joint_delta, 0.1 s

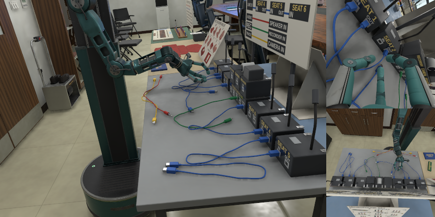R joints -80 12 95 34 -72 44, 128 551 73, 20 84 -50, 90 4 43, 30, tips 0 -23 153, 21 12 153, -20 12 153. Torso joints 648. Base. Camera 1369 216 508, -90 7 -43, 12 99 -10

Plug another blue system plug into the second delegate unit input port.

R539476519498482503499t500500500i500500500m500500500 B500500500
